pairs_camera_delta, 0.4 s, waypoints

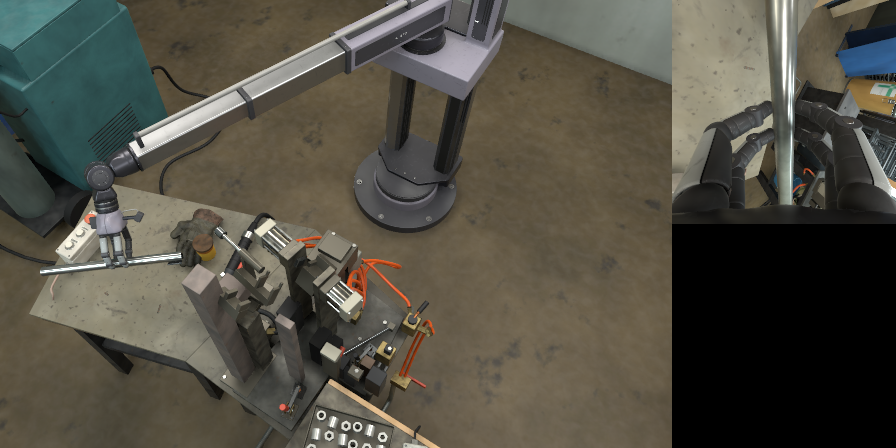R -595 102 1607, 10 93 35, 7 35 -94, 20, tips 19 -18 146, 18 18 146, -18 18 146, -18 -18 146. Camera 2271, -1 -52 -85

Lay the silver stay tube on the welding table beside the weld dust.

position x=+2 y=+51 z=+82 rotation rx=-0.4 ry=+0.1 rz=+0.0 grip=-15 thumb thumb_x=+0 thumb_y=+16 thumb_z=-6 index index_x=+0 index_y=-23 index_z=-10 middle middle_x=+0 middle_y=-22 middle_z=-10 ring ring_x=+0 ring_y=+23 ring_z=-10
